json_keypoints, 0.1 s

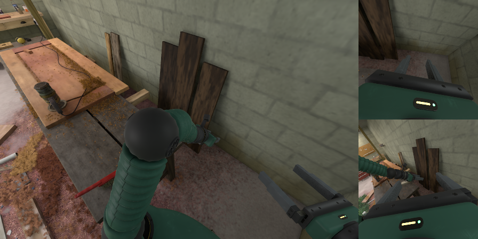R 394 -105 565, 63 71 -32, 71 -69 -13, 110. L 581 146 333, 68 -18 -71, -26 -97 0, 50. Base. Camera 102 41 968, 56 37 -74, 55 -83 0
{"right": {"points": [318.3, -190.2, 603.3, 347.4, -60.3, 573.5, 440.2, -149.8, 557.1]}, "left": {"points": [499.9, 167.5, 418.7, 572.4, 112.0, 333.2, 590.3, 180.0, 333.2]}, "base": [0.0, 0.0, 0.000]}

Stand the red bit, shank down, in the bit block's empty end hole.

{"right": {"points": [315.4, -189.5, 604.2, 344.5, -59.6, 574.2, 437.4, -149.2, 558.2]}, "left": {"points": [497.4, 168.1, 419.8, 570.1, 112.6, 334.5, 588.0, 180.6, 334.6]}, "base": [-10.5, 1.9, 0.000]}
